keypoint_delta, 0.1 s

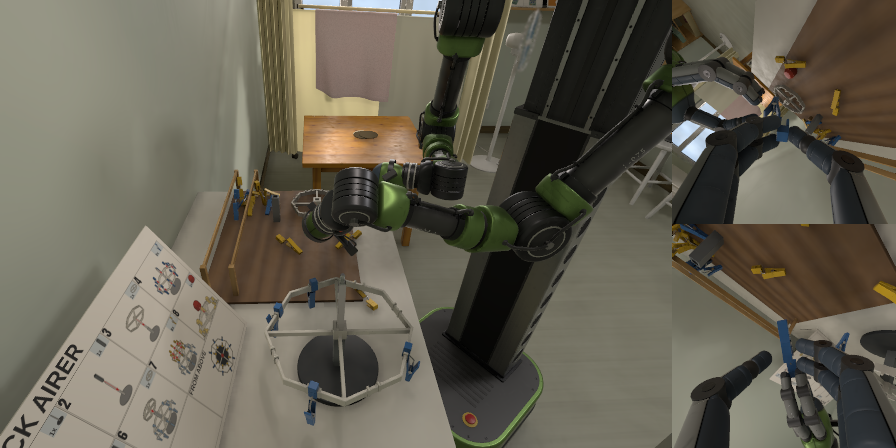R 41 477 733, -83 52 -21, 50 54 -67, 26, tips 0 -22 145, 12 21 147, -12 21 147. L -6 469 675, 4 52 85, -77 56 -31, 6, tips 0 11 145, 12 -12 146, -12 -12 146. Base. Camera 662, 2 58 81, 100 -3 0

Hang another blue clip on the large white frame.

R504496504498501505501502496t500500500i500500500m500500500 L508502500501516488490523488t500492497i500506498m500507497 B500500500
